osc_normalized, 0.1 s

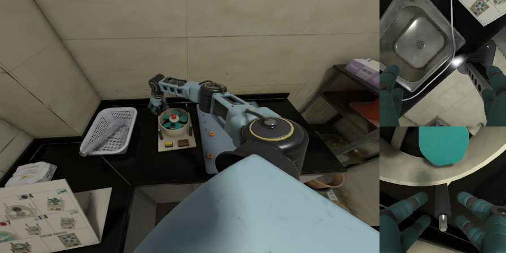R 648 -362 72, 28 1 -96, 6 100 3, 37, tips 19 -27 131, 19 27 131, -19 25 131, -19 -25 131. L 231 392 369, 0 0 -100, 0 -100 0, 112, tips 19 66 131, 19 -66 131, -19 -66 131, -19 66 131. Base. Head -48 51. Camera 103 -56 639, 42 -46 -78, -74 -67 0

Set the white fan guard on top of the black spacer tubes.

[-0.001, 0.001, 0.044, 0.000, 0.000, 0.000, 0.33, 0.000, 0.000, 0.000, 0.000, 0.000, 0.000, 0.000, 0.000, 0.000, 0.000, 0.000, 0.000, 0.000, 0.000, 0.000, 0.000, 0.000, 0.000, -1.00, 0.000, 0.000, 0.000, 0.000, 0.000, 0.000, 0.000, 0.000, 0.000, 0.000, 0.000, 0.000, 0.000, 0.000, 0.000, 0.000, 0.000]
